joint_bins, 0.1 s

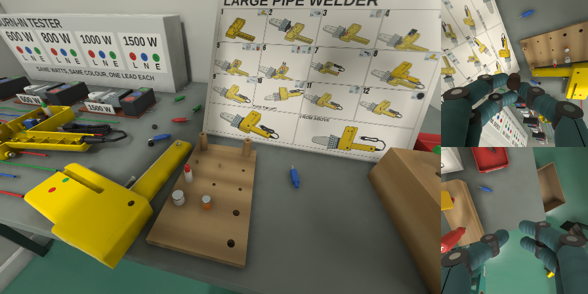R joints 121 102 -100 130 -79 90 -30, 336 -366 275, 9 -17 -98, -20 -97 15, 12, tips 0 -16 145, 12 14 146, -12 14 147. L joints 121 27 -80 102 -86 99 -103, 392 -30 286, 36 25 -90, -88 40 -25, 3, tips 0 11 146, 12 -15 147, -12 -3 145. Torso joints 481. Base. Head 14 40. Camera 191 20 246, 75 18 -64, 23 -97 0

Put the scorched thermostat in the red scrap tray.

128 128 128 127 128 128 127 25 128 128 128 128 128 128 128 128 128 128 127 128 127 128 128 127 0 128 128 128 128 128 128 128 128 128 128 128 114 128 128 128
